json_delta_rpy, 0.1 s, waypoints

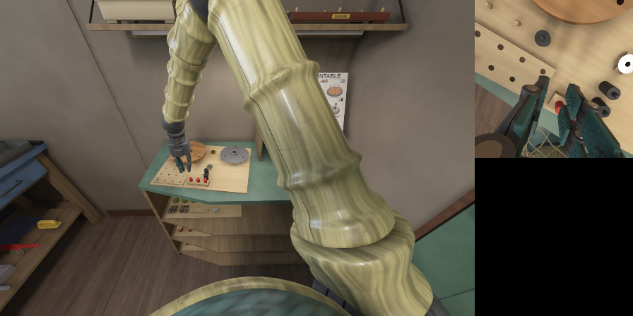R 757 -86 93, 0 0 -100, -35 -94 0, 24. Camera 126 -40 615, 69 -36 -63, -46 -89 0

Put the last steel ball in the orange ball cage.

{"arm": {"position": {"x": 30.7, "y": 71.4, "z": -0.4}, "rotation": {"roll": 0.3, "pitch": -0.3, "yaw": -3.2}}}
